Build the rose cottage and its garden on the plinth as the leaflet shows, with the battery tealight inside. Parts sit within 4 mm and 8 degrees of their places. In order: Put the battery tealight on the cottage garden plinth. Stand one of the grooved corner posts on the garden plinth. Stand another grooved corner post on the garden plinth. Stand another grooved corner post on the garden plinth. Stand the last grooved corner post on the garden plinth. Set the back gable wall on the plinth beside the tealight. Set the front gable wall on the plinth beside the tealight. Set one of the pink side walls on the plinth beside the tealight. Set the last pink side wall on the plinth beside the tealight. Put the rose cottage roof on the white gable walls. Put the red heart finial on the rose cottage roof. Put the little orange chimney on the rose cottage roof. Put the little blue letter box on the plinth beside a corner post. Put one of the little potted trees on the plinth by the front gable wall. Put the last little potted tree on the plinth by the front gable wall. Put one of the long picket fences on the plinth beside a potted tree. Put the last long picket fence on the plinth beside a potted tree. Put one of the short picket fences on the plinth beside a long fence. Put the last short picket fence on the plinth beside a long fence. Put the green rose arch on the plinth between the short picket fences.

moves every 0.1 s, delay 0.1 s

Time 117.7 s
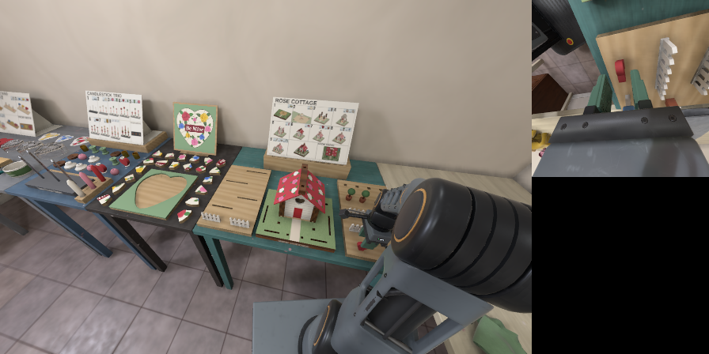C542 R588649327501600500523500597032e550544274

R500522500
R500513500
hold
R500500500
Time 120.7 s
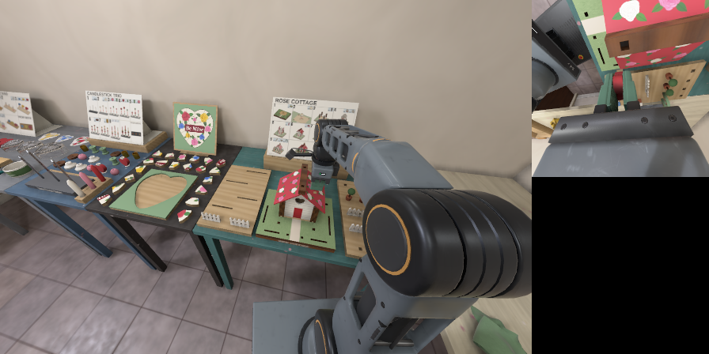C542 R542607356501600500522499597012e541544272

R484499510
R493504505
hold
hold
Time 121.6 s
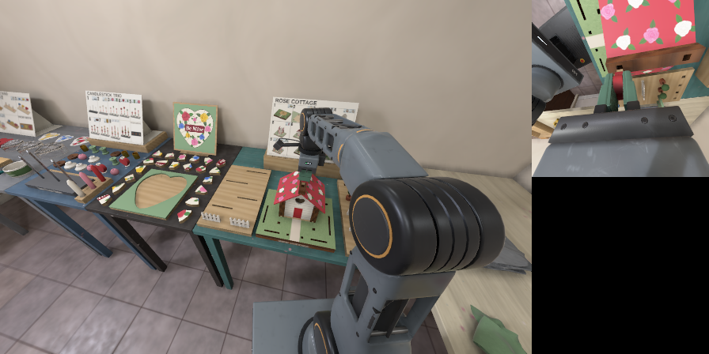C542 R534604361500600500523499597012e539545277

R500506500
R500506500
R500506500
R500506500
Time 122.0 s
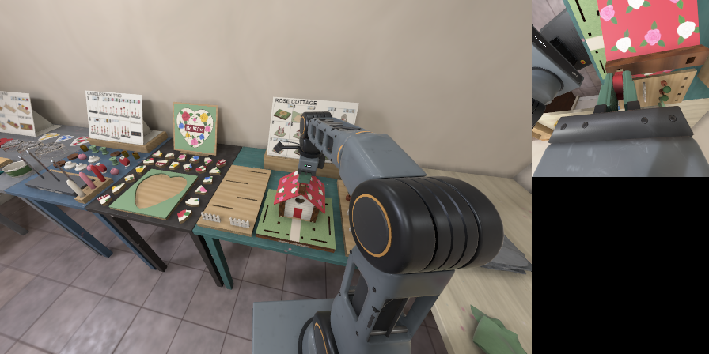C542 R534606361500600500523500597012e540545277

R500506500
R500506500
R500505500
hold
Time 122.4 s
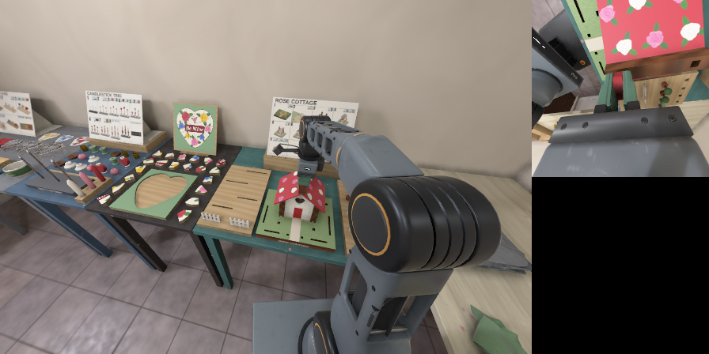C542 R534609361500600500523500597012e540545278

hold
R500501500499500500513
hold
hold
hold
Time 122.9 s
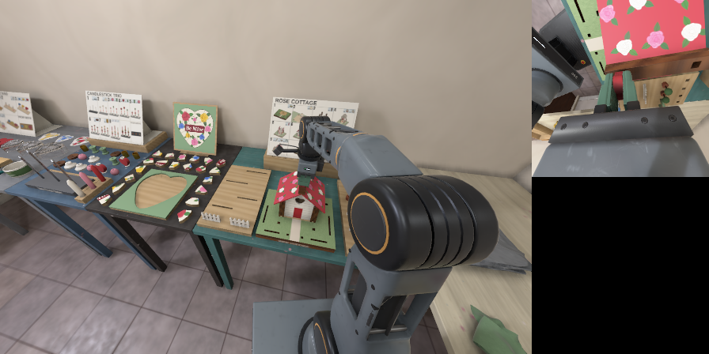C542 R534609361500600500523500597012e539545278

hold
hold
hold
hold
R500489500
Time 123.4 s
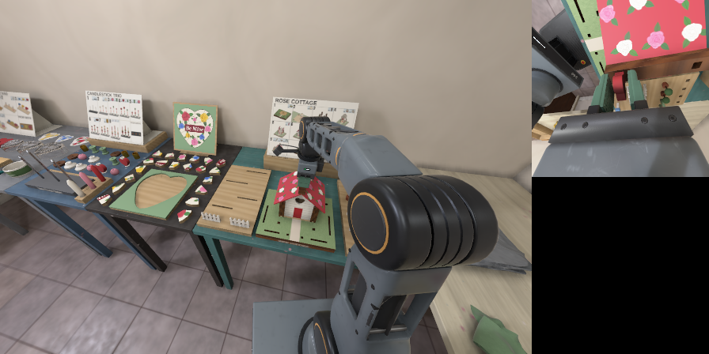C542 R534609361500600500523500597025e539545278

R504480499500500500522
R521488497
R540506494
R552520493
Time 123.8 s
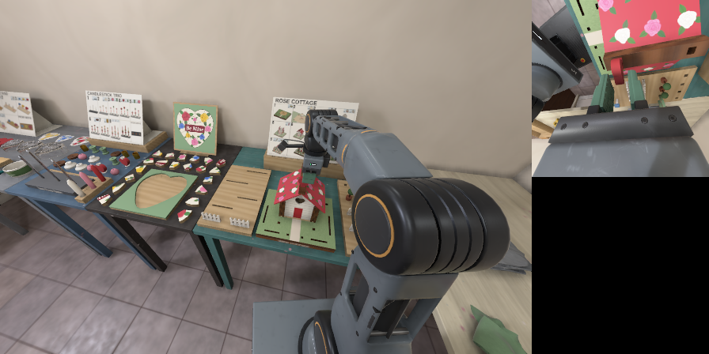C542 R540605360500600500523500597030e540544277

R555525492
R556528491
R556528491
R556528491
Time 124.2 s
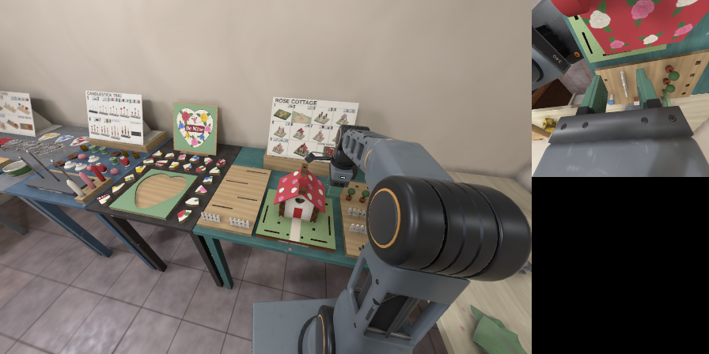C542 R562615356499600499523501597047e544545276

R556528492
R556529492
R556529492
R557528491
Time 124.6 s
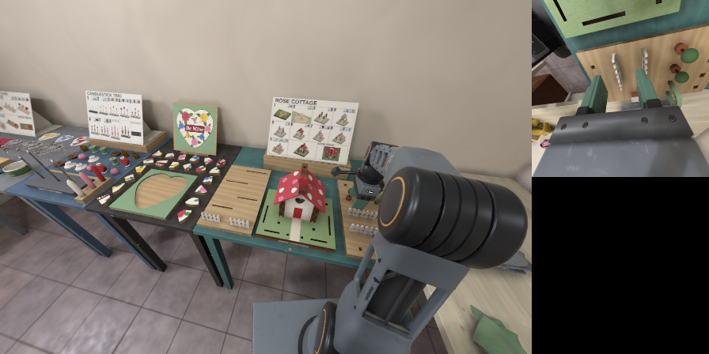C542 R588628352499600499523501597047e553547283

R557528491
R557528492
R556528492
R554527492
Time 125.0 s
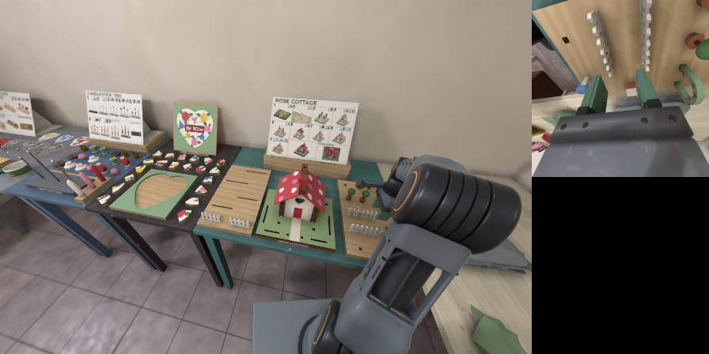C542 R609639349499600499523501597047e561551288

R550525493
R540520495
R528514496
R514507498
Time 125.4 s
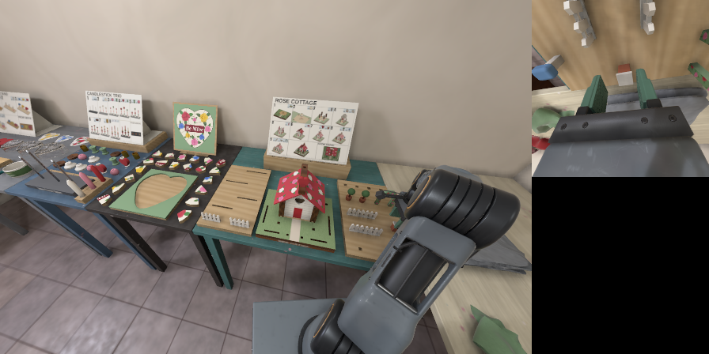C542 R627648346499600499523501597047e573558293

R504503500500500499500
hold
hold
hold
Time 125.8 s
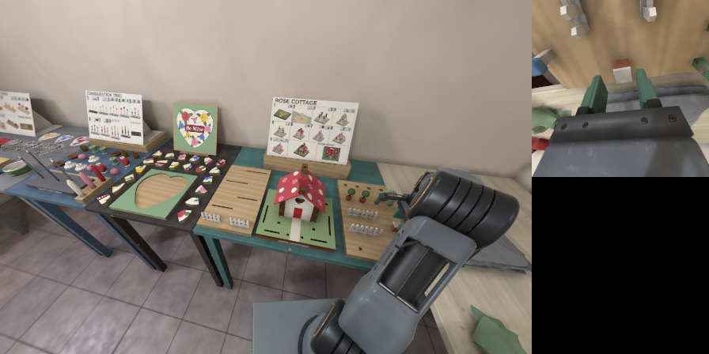C542 R629649346500600499523501597047e576560294

R500507502501500499500
R501515504501500499472
R501520503
R501518502
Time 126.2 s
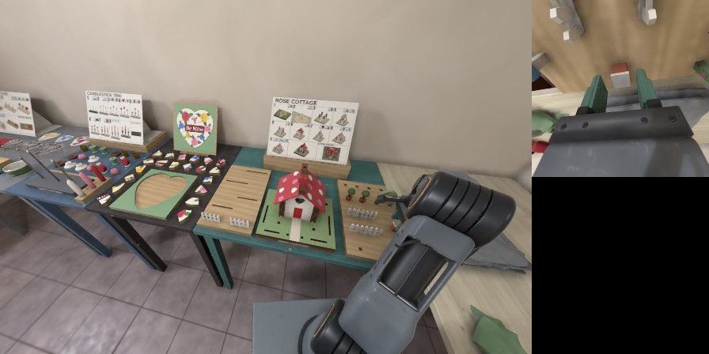C542 R630653347500600500523500597047e576561295

R500511500
hold
hold
hold
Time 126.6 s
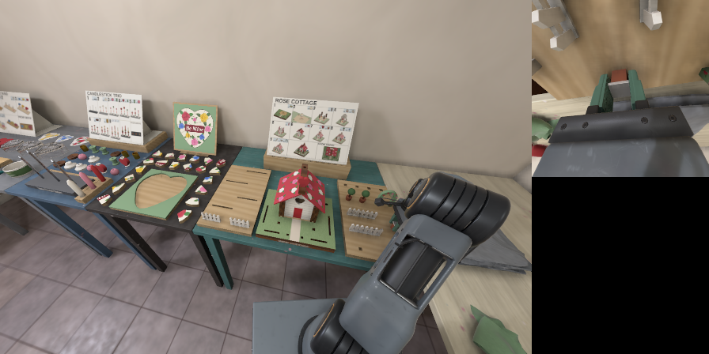C542 R630657347500600500523500597027e578563297

hold
R500499500500500499490
R500493500
R499486500
R500483500
R500484500
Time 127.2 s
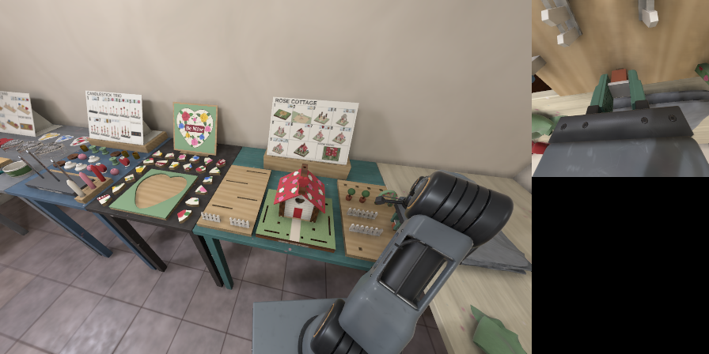C542 R630653347501600500523500597027e577561296

R500490500
hold
hold
hold
hold
